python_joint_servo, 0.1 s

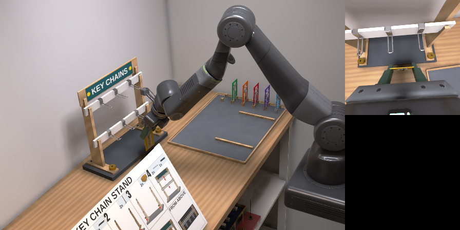R joints -15 50 87 -38 17 53, 710 82 110, 52 -5 -85, -7 -100 1, 51. Torso joints 489. Base. Camera -242 1352 1107, 47 -72 -51, -86 -51 -8
arm.servo_j([-0.266, 0.864, 1.510, -0.659, 0.301, 0.922])
arm.gripper.move(0.051)
torso.move(0.489)
base.move(0.000, 0.000, 0.000)

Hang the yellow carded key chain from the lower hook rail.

arm.servo_j([-0.297, 0.900, 1.462, -0.741, 0.301, 1.036])
arm.gripper.move(0.041)
